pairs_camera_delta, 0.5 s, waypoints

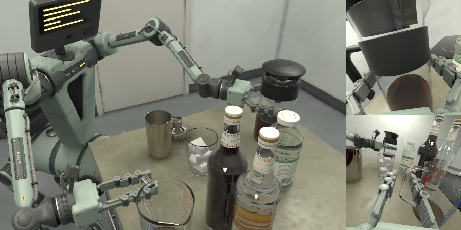R -59 152 709, 92 -22 33, 40 49 -77, 33. L 323 -38 924, 91 22 -34, -41 50 -77, 116. Camera 1529, -1 -84 -54

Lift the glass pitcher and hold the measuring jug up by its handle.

R: position x=+0 y=+0 z=+0 grip=-33 | L: position x=+0 y=+0 z=+0 rotation rx=+0.0 ry=+0.0 rz=+0.0 grip=-45
